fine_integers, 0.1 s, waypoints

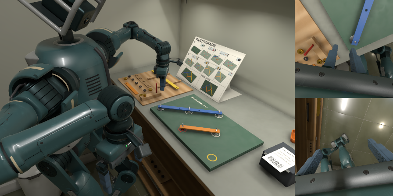R 311 -312 231, -1 0 -100, -38 -92 0, 110. L 307 334 134, 1 0 -100, -1 -100 0, 29. Base. Camera 466 -663 676, -20 83 -52, 97 22 -3
31100,-31242,23073,-30804,6145,100,11000,30716,33442,13435,31402,-211,82,2891,0,0,0

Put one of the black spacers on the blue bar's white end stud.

31110,-31292,23045,-30816,6148,89,11000,26465,38632,12435,31429,-405,-27,2891,-4,-9,1
